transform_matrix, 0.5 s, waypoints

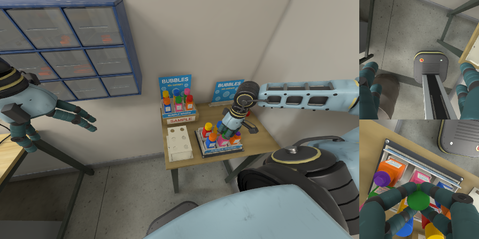R 299 -369 118, -1 0 -100, -17 99 0, 4, tips 19 -11 129, 19 9 130, -19 9 129, -19 -10 129. L 423 153 316, 0 0 -100, 0 -100 0, 112, tips 19 66 131, 19 -66 131, -19 -66 131, -19 66 131. Base. Camera 122 -36 577, 58 -30 -76, -46 -89 0
right matrix: -0.986 -0.166 -0.007 0.299 -0.166 0.986 -0.001 -0.369 0.007 0.000 -1.000 0.118; gripper: 0.004; thumb: 0.019 -0.011 0.129; index: 0.019 0.009 0.130; middle: -0.019 0.009 0.129; ring: -0.019 -0.010 0.129
left matrix: 1.000 0.000 -0.002 0.423 0.000 -1.000 0.002 0.153 -0.002 -0.002 -1.000 0.316; gripper: 0.112; thumb: 0.019 0.066 0.131; index: 0.019 -0.066 0.131; middle: -0.019 -0.066 0.131; ring: -0.019 0.066 0.131
base: 0.000 0.000 0.000

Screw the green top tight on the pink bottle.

right matrix: -0.951 0.310 -0.006 0.298 0.310 0.951 0.003 -0.369 0.007 0.001 -1.000 0.117; gripper: 0.027; thumb: 0.019 -0.022 0.132; index: 0.019 0.022 0.131; middle: -0.019 0.022 0.131; ring: -0.019 -0.022 0.132
left matrix: 1.000 0.000 -0.001 0.422 0.000 -1.000 0.001 0.153 -0.001 -0.001 -1.000 0.316
